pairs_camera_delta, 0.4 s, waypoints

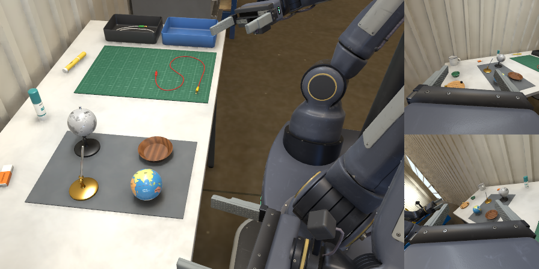R 70 -247 815, -72 52 -46, -62 -18 76, 110. L 3 136 485, -93 -21 32, 38 -53 76, 110. Camera 646, 0 -73 -68

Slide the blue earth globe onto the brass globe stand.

R: position x=-6 y=+13 z=-2 grip=-16
